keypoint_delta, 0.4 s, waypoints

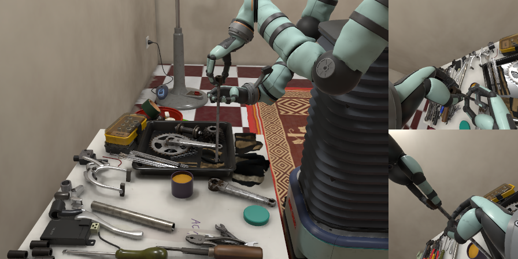R 57 364 855, -44 0 -90, -90 0 44, 0, tips 16 29 90, 16 44 91, 5 38 53. L 63 309 864, -1 100 -1, 83 1 55, 13, tips 13 -27 105, 17 -52 105, 4 -52 105. Camera 969, 0 46 89, 100 0 0

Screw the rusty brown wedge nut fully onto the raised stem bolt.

R500500500504500498496500502t501508497i502491494m500500500 L499501500497499477513500525t502484495i499511496m500505498
